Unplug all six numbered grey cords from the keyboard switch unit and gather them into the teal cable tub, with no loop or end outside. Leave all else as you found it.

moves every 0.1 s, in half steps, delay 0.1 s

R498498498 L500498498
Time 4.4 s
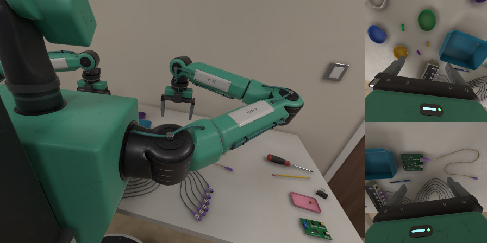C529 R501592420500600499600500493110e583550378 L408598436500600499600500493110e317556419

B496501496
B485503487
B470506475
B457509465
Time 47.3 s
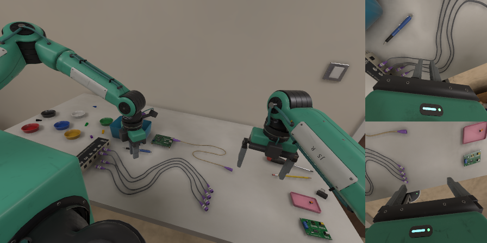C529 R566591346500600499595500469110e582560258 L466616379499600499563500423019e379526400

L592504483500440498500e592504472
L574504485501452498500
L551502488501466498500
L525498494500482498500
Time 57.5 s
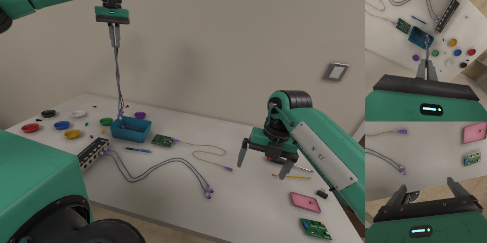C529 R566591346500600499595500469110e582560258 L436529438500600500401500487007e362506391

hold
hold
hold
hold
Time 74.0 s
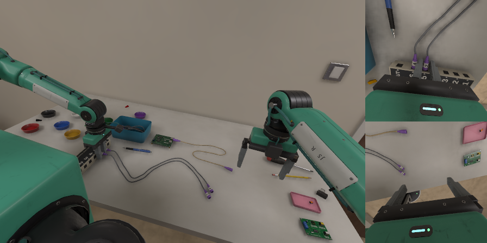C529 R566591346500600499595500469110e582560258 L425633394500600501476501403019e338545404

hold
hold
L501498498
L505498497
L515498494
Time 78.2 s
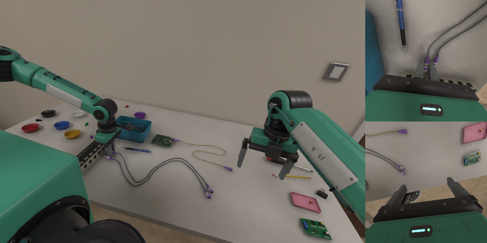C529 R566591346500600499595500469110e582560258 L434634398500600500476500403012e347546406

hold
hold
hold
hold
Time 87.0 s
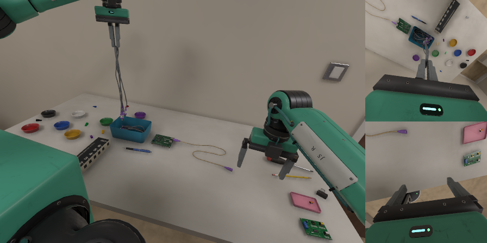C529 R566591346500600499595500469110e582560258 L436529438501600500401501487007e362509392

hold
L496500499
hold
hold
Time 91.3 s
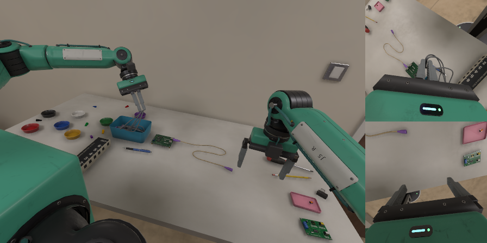C529 R566591346500600499595500469110e582560258 L469584408543580458411528463007e355542407

L499532621497448495500e493520504
L495526628499450496500e499516502
L491524627500446498500e500510502
L484524617500442498500e492506500
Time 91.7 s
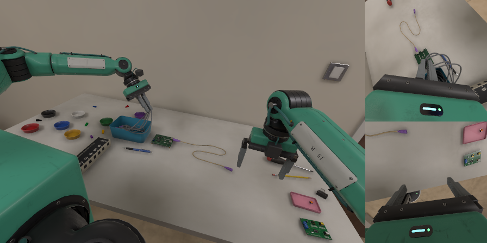C529 R566591346500600499595500469110e582560258 L471592431558577474431529433007e354547408

L465526588501438498500e470488495
L447530555502436500500e452466487
L423532530504434501500
L407534514503434505500
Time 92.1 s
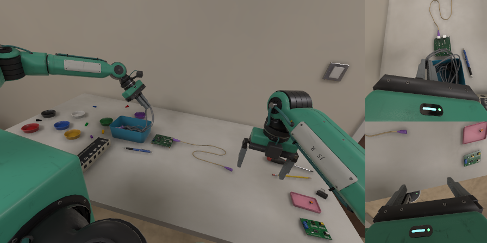C529 R566591346500600499595500469110e582560257 L465599450564577501467528410007e347544406

L400532505502436508500e453432468
L403526500503436512500e468440470
L420516490500440518500e485462481
L434506482498440525500e501486494
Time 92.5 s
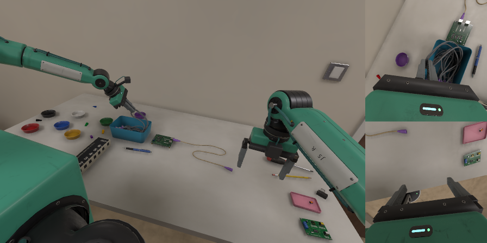C529 R566591346500600499595500469110e582560257 L445606452552580531511530405007e336530399

L447500473494446534500e525488502
L455496465489452542500
L459494458484454545500
L463494455478456546500e578480507
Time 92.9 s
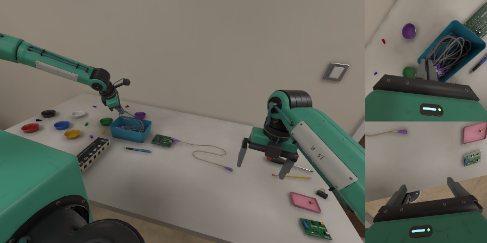C529 R566591346500600499595500469110e582560258 L432607446517589542539533414007e340524398

L468494458473456543500e573504514
L473498463472454537500
L483498471472448529500
L494498483476444520500
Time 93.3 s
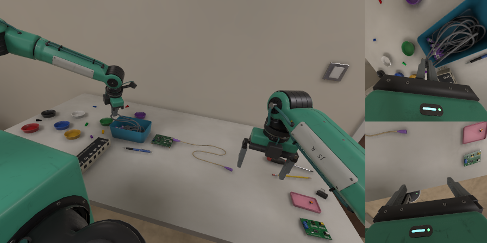C529 R566591346500600499595500469110e582560258 L425607438477594524556533424007e354522400

L507502494480440511500
L515508505484438502500e553532514
L522514513487438497500e544534512
L524522515488440494500e539544516
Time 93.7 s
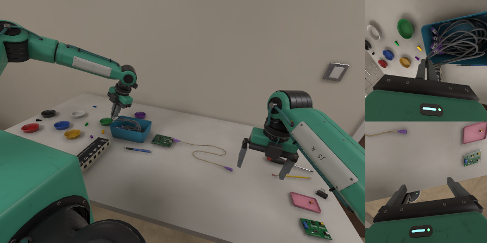C529 R566591346500600499595500469110e582560258 L427607437464593496582529450007e365527402

L524548515490446494500e533556517
L519572512494458493500e527560518
L512576506497476497500
L502560501500492498500
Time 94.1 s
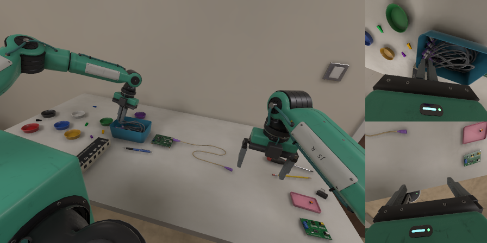C529 R566591346500600499595500469110e582560258 L432617441473593476596523484007e371537406

L500534498
L498510499
hold
hold
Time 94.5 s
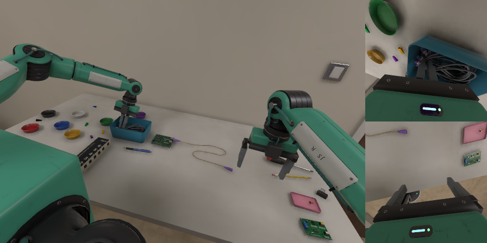C529 R566591346500600499595500469110e582560257 L433626441475593475597523488007e372543407

hold
hold
hold
hold
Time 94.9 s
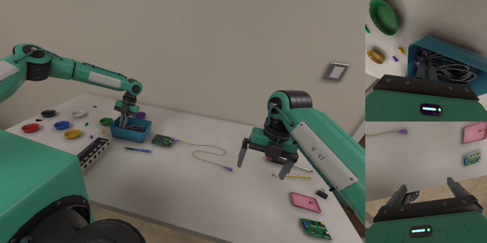C529 R566591346500600499595500469110e582560257 L433626441475594475597523488007e372543407

hold
hold
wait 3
L498496499500500500521
L498492500
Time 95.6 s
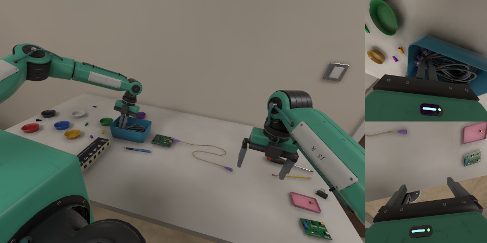C529 R566591346500600499595500469110e582560258 L433626441475594475597523488007e372543407

L503476503
L508458508501500498500
L516436517505502495500e512470489
L523418521510502489500
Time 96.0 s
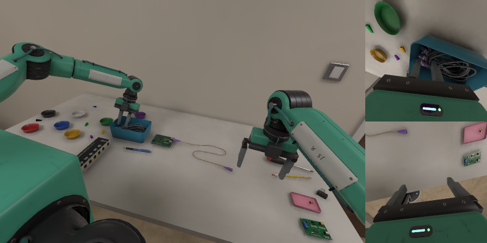C529 R566591346500600499595500469110e582560258 L434621442475594476597522488028e373541407

L525406519513504485500
L520406514515506484500
L513406501514506482500e474450484
L509406488514504482500e464444480
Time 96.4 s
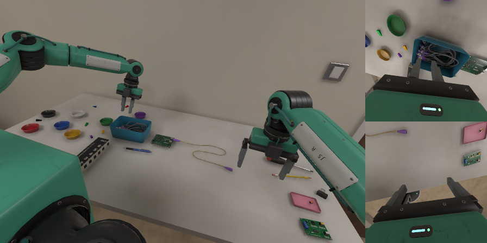C529 R566591346500600499595500469110e582560257 L439603446484597485598514486028e371532404

L502408475514504482500e456446477
L499414467515504484500
L497430468513504487500
L496448476508504490500
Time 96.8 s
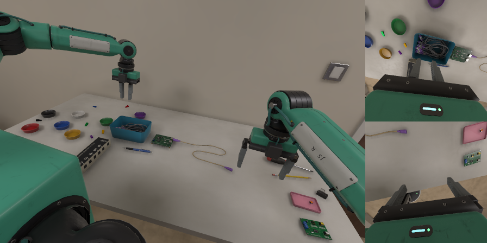C529 R566591346500600499595500469110e582560258 L441584442496600496599504484028e361519399

L495474489503502495500
hold
hold
hold
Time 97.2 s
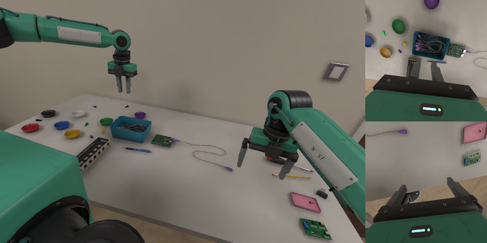C529 R566591346500600499595500469110e582560258 L440577439500600501598500482028e357516397

L512498473500500500540
L527498449500500500540e515486492
L535498438500500500540e521482491
L532498441500500500540e519486494
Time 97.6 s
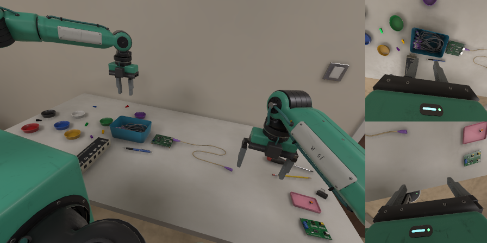C529 R566591346500600499595500469110e582560258 L444577434500600500598500483051e358514396

L518498463500500498540e512494497
L503498487500500498520
hold
hold
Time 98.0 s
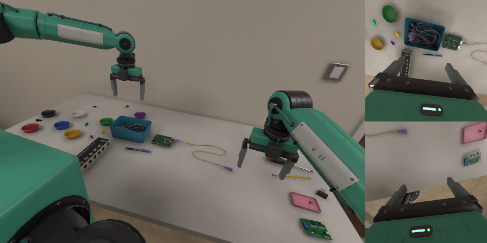C529 R566591346500600499595500469110e582560258 L448577426500600501598500483110e360512395

hold
hold
hold
hold
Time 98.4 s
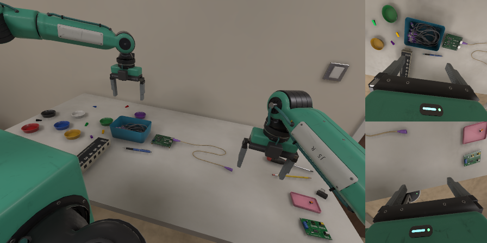C529 R566591346500600499595500469110e582560258 L448577426500600500598500483110e360512395

hold
hold
hold
hold
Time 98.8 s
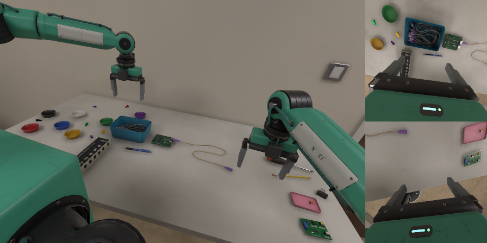C529 R566591346500600499595500469110e582560258 L448577426500600500598500483110e360512395

done
